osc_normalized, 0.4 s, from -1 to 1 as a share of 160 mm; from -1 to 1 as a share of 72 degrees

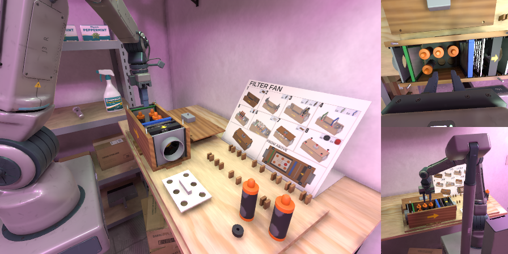R 411 241 206, 0 0 -100, -4 -100 0, 32. Base. Camera 210 -458 416, 46 78 -42, 85 -53 -4

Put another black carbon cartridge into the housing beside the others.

[0.091, -0.602, 0.002, 0.000, 0.000, 0.000, 0.42, 0.000, 0.000, 0.000]
